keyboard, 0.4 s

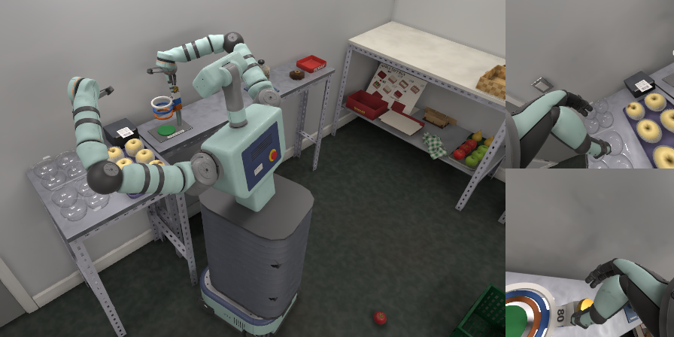R -364 885 1542, 0 100 0, -3 0 100, 50, tips 8 4 104, 17 66 105, 3 66 105. L -547 745 1055, 9 99 15, 83 1 -55, 58, tips 12 -4 104, 18 -75 105, 3 -75 106. Base. Camera 1947, 1 67 74, 100 -1 0

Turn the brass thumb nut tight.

R> d19 f1 s40 x9 L> a1 f1 w1
